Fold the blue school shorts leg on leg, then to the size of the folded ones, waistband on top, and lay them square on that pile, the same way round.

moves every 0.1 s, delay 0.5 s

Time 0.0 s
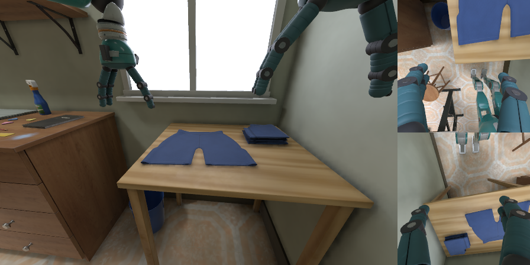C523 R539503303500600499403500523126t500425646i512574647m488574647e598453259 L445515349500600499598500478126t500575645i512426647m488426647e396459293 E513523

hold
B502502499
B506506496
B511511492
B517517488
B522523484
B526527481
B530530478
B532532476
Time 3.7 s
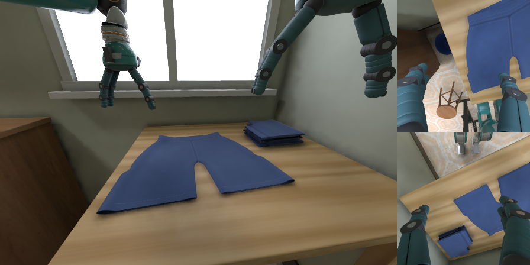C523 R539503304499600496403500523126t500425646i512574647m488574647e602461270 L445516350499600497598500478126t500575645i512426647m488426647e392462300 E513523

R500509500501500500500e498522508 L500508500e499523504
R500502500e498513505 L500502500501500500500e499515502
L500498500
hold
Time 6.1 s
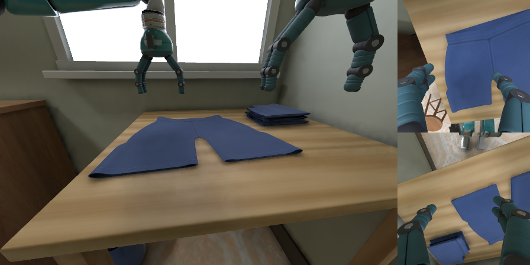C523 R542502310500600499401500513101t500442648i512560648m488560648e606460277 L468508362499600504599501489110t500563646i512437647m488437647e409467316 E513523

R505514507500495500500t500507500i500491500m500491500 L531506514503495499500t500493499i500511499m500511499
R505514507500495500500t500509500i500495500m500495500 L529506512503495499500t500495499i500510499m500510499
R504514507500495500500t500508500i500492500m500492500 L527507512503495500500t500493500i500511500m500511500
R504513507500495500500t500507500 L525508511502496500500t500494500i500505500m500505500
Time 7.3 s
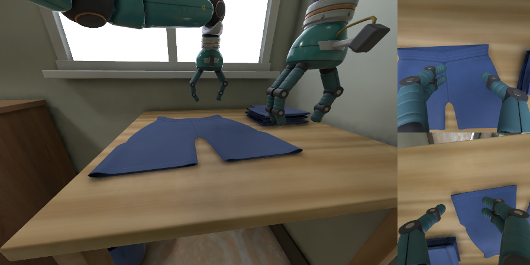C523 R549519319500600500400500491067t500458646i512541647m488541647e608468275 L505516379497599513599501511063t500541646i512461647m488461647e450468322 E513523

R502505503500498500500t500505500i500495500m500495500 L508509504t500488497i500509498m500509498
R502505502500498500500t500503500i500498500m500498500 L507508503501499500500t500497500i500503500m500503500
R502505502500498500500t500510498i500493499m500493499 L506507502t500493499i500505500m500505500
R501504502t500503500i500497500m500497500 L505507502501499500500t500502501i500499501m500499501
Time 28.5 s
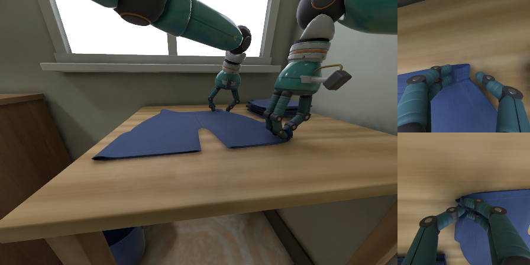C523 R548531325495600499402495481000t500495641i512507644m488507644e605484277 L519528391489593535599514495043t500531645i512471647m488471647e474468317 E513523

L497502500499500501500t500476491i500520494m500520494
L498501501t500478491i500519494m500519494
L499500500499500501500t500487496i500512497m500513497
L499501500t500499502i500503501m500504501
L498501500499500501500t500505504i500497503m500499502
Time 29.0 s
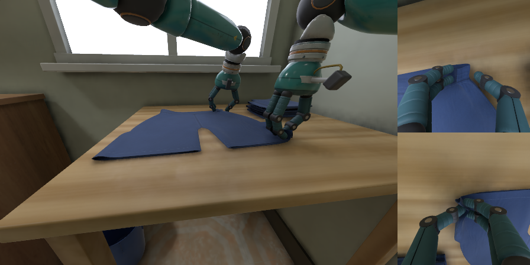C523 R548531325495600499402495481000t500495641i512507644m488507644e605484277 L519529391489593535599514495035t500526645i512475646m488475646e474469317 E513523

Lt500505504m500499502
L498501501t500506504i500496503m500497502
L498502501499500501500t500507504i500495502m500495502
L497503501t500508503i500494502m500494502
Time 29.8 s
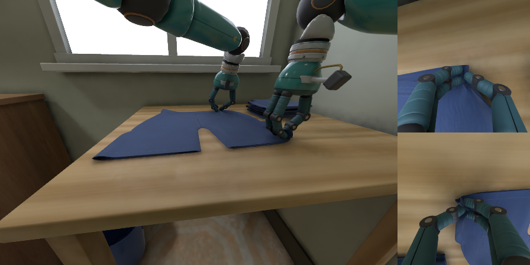C523 R548531325495600499402495481000t500495641i512507644m488507644e605484277 L517529391487594533599516495004t500510642i512489645m488490645e475469316 E513523

L497504500t500472483i500524488m500522489
L499504500499500500500m500520490
Lt500479487i500514493m500521490
hold
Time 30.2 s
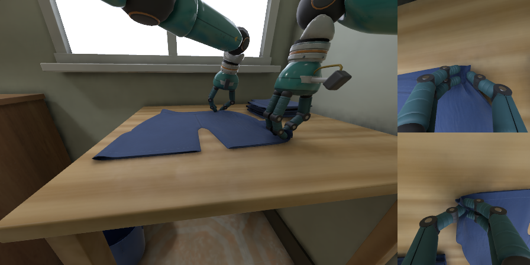C523 R548531325495600499402495481000t500495641i512507644m488507644e605484277 L516529391485594531598517495006t500512644i512488646m488489645e478469315 E513523

Li500513493
Lt500479487i500514493
Li500514492m500522489
hold
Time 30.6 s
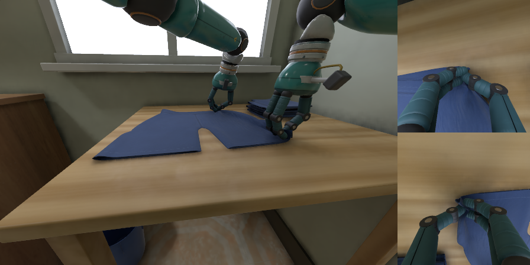C523 R548531325495600499402495481000t500495641i512507644m488507644e605484277 L516529391485594530598517495000t500504640i512499641m488492644e478469315 E513523

Li500513493m500522489
Lm500522489
Lt500482488
hold
L500504501
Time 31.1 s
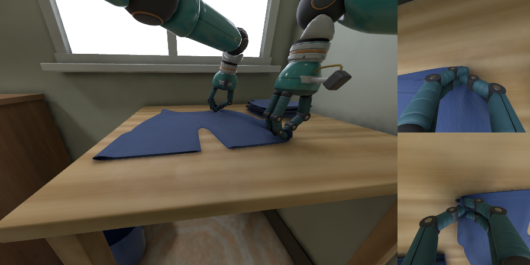C523 R548531325495600499402495481000t500495641i512507644m488507644e605484277 L515529391485594530598518495000t500500639i512501641m488493644e479469315 E513523

R500498500 L500503500t500481488m500522489
R499496500 L499501500m500522488
R498492500 L498498500i500514493
R497490500 L497494500t500481487i500515492m500522488
R497487499 L498490500t500487492i500512494m500509496
R497486499 L498489500t500492496i500508497m500504499
R497487499 L498489500t500497499i500504499m500500501
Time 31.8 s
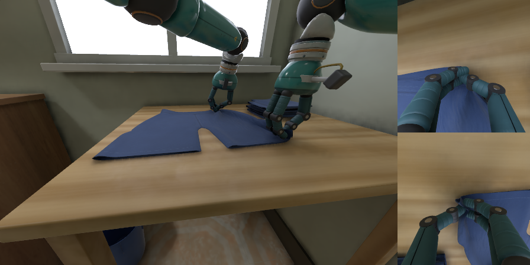C523 R548530325495600499402495481000t500495641i512507644m488507644e605484277 L515529391485594530598518495000t500500640i512501642m488494645e479469315 E513523

R497490499e500488503 L498491499
R498492499e501486502 L498493499t500495498
R499494500e501489501 L498496500i500506498m500502499
L499498500
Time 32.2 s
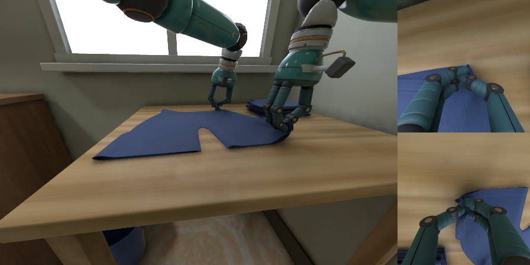C523 R546526325495600499402495481000t500495641i512507644m488507644e605482278 L514526391485594530598517495000t500498639i512501642m488504641e475467317 E513523

R500500500 L500500500t500494497m500503499
Li500507497
hold
R499497500 Lm500504498
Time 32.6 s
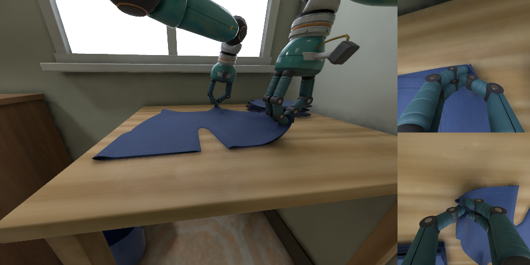C523 R545521325495600499402495481000t500495641i512507644m488507644e604478279 L514523391485594530598517495000t500499641i512499643m488503642e472465318 E513523

R497485499500500499500e498488504 L498496499500499499500
R495472499501500498500e497474506 L496492499500499497500i500507497
R492470498501500498500e493472508 L493489499500499496500
R488473498500500498500e491474508 L492489498499499496500
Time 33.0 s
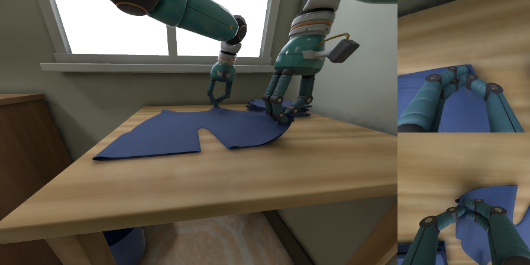C523 R545521325495600499402495481000t500495641i512507644m488507644e605477280 L513522391485594530598517495000t500499641i512499644m488503643e472465318 E513523

R487477497500500497500e491474507 L492490498499499496500
R486478497501500497500e489473507 L492489499499499497500
R484479496500500497500e487474507 L491489499500499497500t500493497
R483480496500500497500e485476507 L491489498500499496500
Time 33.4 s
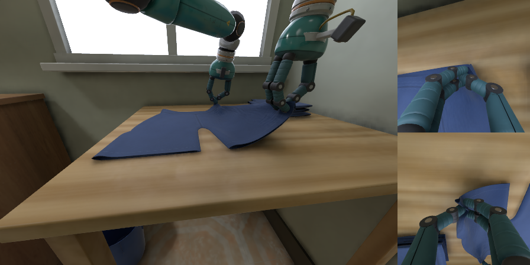C523 R543511325497600500402497481000t500495641i512507644m488507644e603468282 L512519391488595530599514496000t500499641i512500644m488503643e466463320 E513523

R482481497500500497500e485477506 L490491498499499496500
R481482497501500498500e484476506 L489491498499500496500i500508497
R481484496501500498500e482481506 L489493498499500497500t500493496
R479484495501500497500 L488491498500499497500m500505498
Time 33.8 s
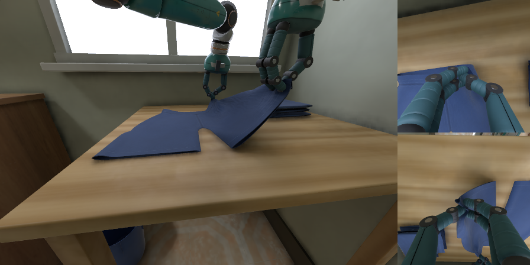C523 R538503324501600500402501481000t500495641i512507644m488507644e600460284 L509515390492595529599510497000t500499641i512500644m488503643e460461322 E513523

R478486495500500497500e480478504 L488493498500499496500
R478489495500500497500e478479504 L487496498499499496500
R477488496501500497500e476484505 L487494498499499496500
R476490495e476484504 L487494497500499497500t500492496
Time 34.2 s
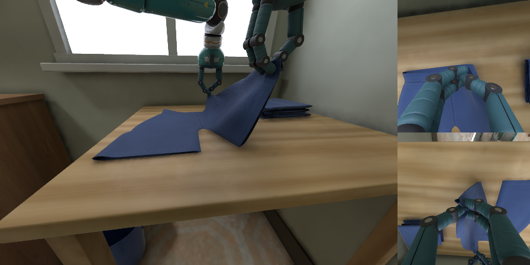C523 R530495322505600501402505481000t500495641i512507644m488507644e593449287 L505511389497596528600504498000t500498642i512500644m488503643e451459324 E513523

R476493495500500498500e475481502 L487497497500499497500i500508496
R475494495500500497500 L486497497500499497500
R474496495501500497500 L486497497500500496500i500509496
R474497495501500498500 L486499498499500496500
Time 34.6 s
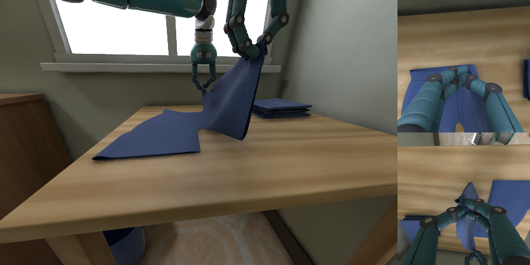C523 R521489320510599502402510481000t500495641i512506644m488507644e584441289 L500508388502596528600498499000t500498642i512500645m488503643e442458324 E513523

R475499495501500498500 L486500498499499497500
R475501495501500497500 L486500497500499497500
R474502495501500497500 L486501497500499496500
R474504495500500497500 L486502497500499496500
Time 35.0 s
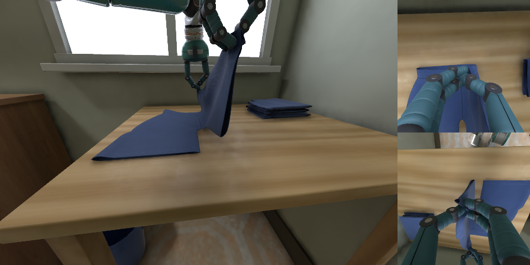C523 R510486318514599502403514481000t500495641i512506644m488507644e573435291 L494507387506596528600494501000t500498642i512500645m488503643e433458324 E513523

R475506495500500497500e471497499 L486503498500499496500
R475507495501500498500e471499499 L486504498499499497500
R475508495501500498500e472503499 L487505497499500497500
R476510496501500498500e472505499 L488504497500500496500
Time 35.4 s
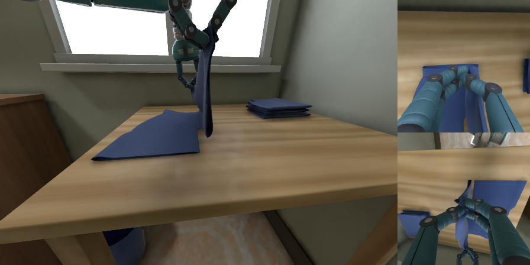C523 R499486316518598504403518482000t500495641i512506644m488507644e561433292 L488507386511595528599488501000t500498642i512500645m488503643e425458323 E513523

R476512496501500497500e472507498 L487506498500499496500
R477513495501500497500e471506497 L487506498500499497500
R478516495500500498500 L488509498500499497500m500506497
R478516496500500498500 L489508498500499496500
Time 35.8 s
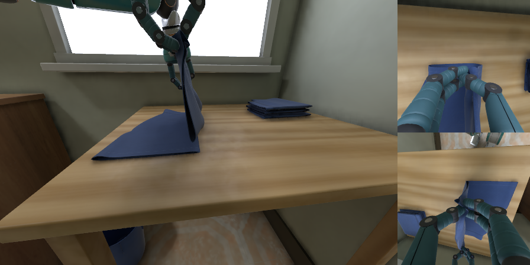C523 R488488314522598504404522482000t500495641i512506644m488507644e548433292 L482508385515595528599483503000t500498642i512500645m488503644e417460321 E513523

R480518497501500497500 L490509498500499496500
R480519496501500497500 L490509498500499496500
R481520496501500498500 L490510498500500497500
R483521497501500498500 L490510498500500497500
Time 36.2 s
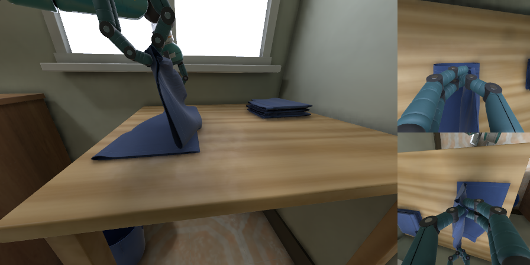C523 R477494312526596505405527482000t500495641i512506644m488507644e536435291 L476510384520594528597478504000t500498642i512500645m488503644e410461319 E513523

R485522498501500497500 L491511499500499496500
R486521497 L493511499499499496500
R491513498 L496506499
R497504500500500500500
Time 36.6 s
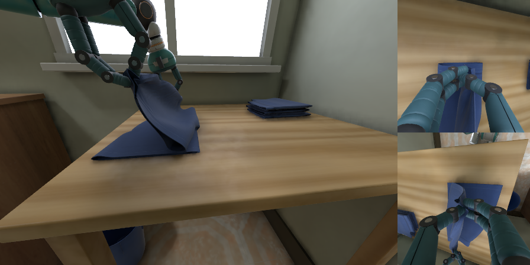C523 R469502310530595505406531482000t500495641i512506644m488507644e525440290 L472514383525592529596472505000t500498642i512500645m488503644e403463316 E513523

L501500500
hold
hold
hold
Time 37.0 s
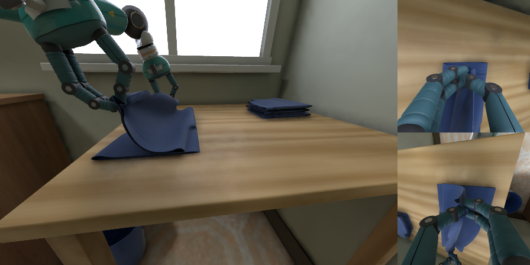C523 R462511309533594506408534482000t500495641i512506644m488507644e515447287 L469519382530591528594468506000t500498642i512500645m488503644e399465313 E513523

hold
hold
hold
R503498500 L502498501501500501500
R507494501e507492502 L504497501
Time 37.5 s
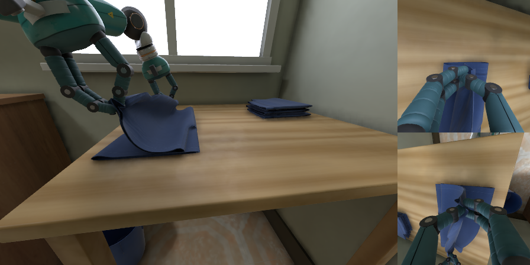C523 R462511309533594506408534483000t500495641i512506644m488507644e514448286 L469519382530591528594468506000t500498642i512500645m488503644e398466313 E513523

R510492502500500501500 L506496501500500502500
R512491502500500502500 L507495501500500502500
R515489503499500503500 L508494501500501503500
R517487503499500503500 L510494502500501504500
R520486504499500503500 L512493503500500504500
R523485504499500503500 L514492502500500504500
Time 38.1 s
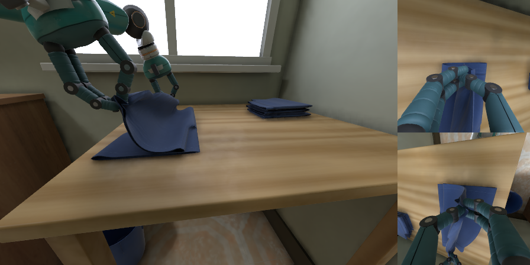C523 R464509310533594506407534483000t500495641i512506644m488507644e516446287 L470518382528591529595469506000t500498642i512500645m488503644e399465314 E513523

R527484505499500503500 L515492502500501505500
R529485505499500504500 L516492503500501506500
R530486506499500504500e538491504 L517493503500501506500
R530488506499500504500e536491502 L518494503500501506500
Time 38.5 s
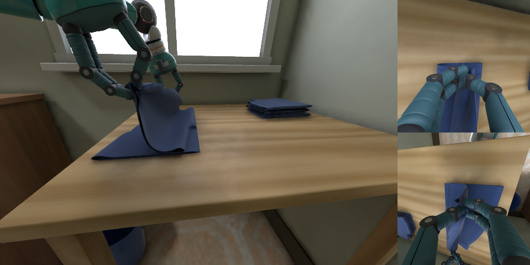C523 R471504311529596506406530482000t500495641i512506644m488507644e525442290 L474516383524593529596473505000t500498642i512500645m488503644e403464316 E513523

R529489506498500505500e537495501 L517495503500500505500
R529491505498500505500e537498500 L517496503500500505500
R528492505499500504500 L516497504500500505500
R524493505499500504500 L514497503500500504500
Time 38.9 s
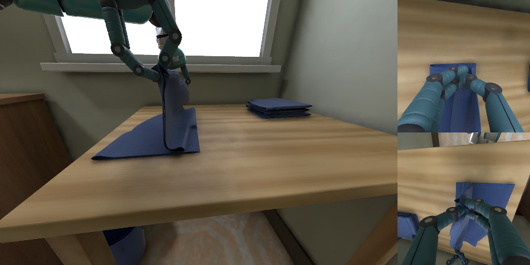C523 R482498313523597505405524482000t500495641i512506644m488507644e539439293 L480512384517594528598481504000t500498642i512500645m488503644e412463320 E513523

R521495504499500503500 L512498502501500504500
R518497503499500503500 L510498502501500504500
R515497503 L509499502
R513498503500500502500 L508499501500500502500
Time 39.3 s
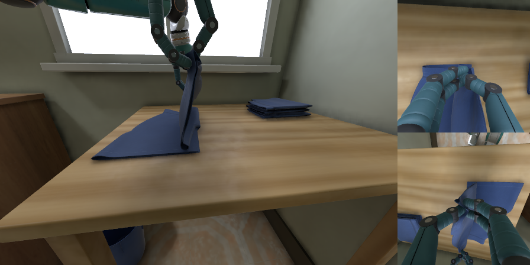C523 R495493315516599503403516481000t500495641i512506644m488507644e555436294 L487510386510596528599489503000t500498642i512500645m488503644e422461323 E513523

R510499502500500502500 L506499501500500502500
R508499502 L505500501
R505499501
hold
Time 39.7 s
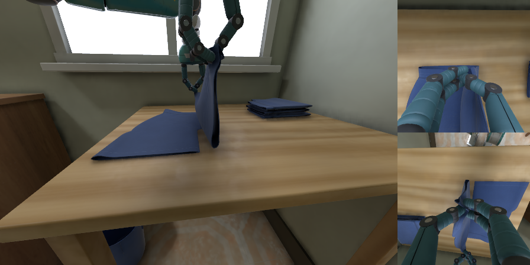C523 R504492317511599502402511481000t500495641i512506644m488507644e567437293 L492509387505596528600494503000t500498642i512500645m488503644e431459324 E513523

hold
L500500500
R500500500500500501500
hold
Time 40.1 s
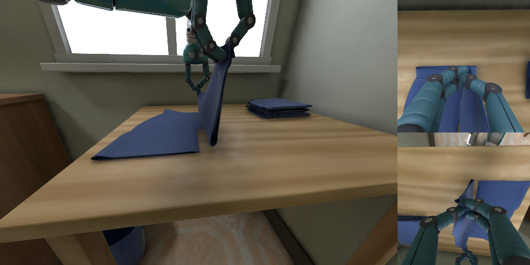C523 R508491318509600502402509481000t500495641i512506644m488507644e572437292 L495509387503596528600496503000t500498642i512500645m488503644e435459324 E513523

hold
hold
hold
hold
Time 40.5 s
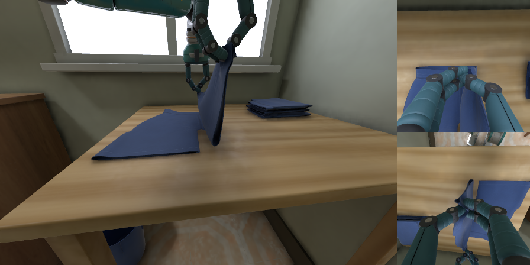C523 R508491318509600502402509481000t500495641i512506644m488507644e573437292 L495509387503596528600496503000t500498642i512500645m488503644e435459324 E513523

R497500500500500499500 L498500500
R493500499 L496500499499499499500
R491500498500500499500 L495500499499498498500
R491500498501501499500 L495500499
R490500498501501498500 L495500499500499498500
R489500498500500498500 L494500499500498497500
R487500498500500498500e484495501 L492500499499498497500
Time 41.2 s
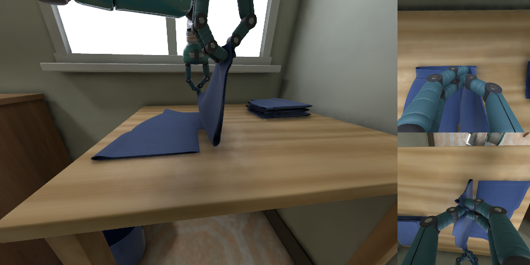C523 R508491318509600502402509481000t500495641i512506644m488507644e572437292 L494509387503596528600496503000t500498642i512500645m488503644e435459324 E513523

R486500497501500498500 L491501498499498497500
R484501497501500498500 L490501498500498497500
R483503497500500497500 L490502498500499496500
R481505496500500497500 L489503498500500495500
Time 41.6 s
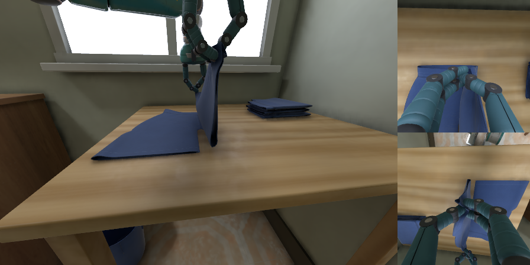C523 R503491317511599502402511482000t500495641i512506644m488507644e568437293 L492509387505596528600494505000t500498642i512500645m488503644e432459324 E513523

R480507496501500496500 L488505498500500495500
R478510496501500496500 L487506498500500495500
R476512495501500495500 L486507497500500494500
R476515495501500495500 L486509497501500493500
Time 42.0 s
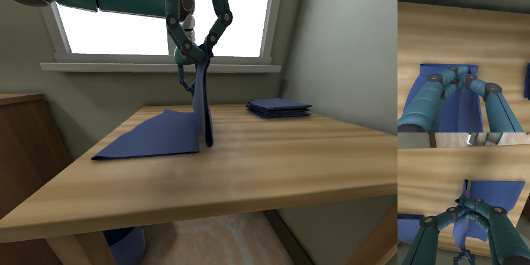C523 R498491316514599503403514482000t500495641i512506644m488507644e561436293 L489509386508596527599489509000t500498642i512500645m488503644e426460323 E513523

R476517496502500495500 L486510497501500493500
R477518496502500495500e467505495 L486510498500500493500
R477518496501500495500 L487510498500501493500
R479519496501500495500 L487510498501500494500
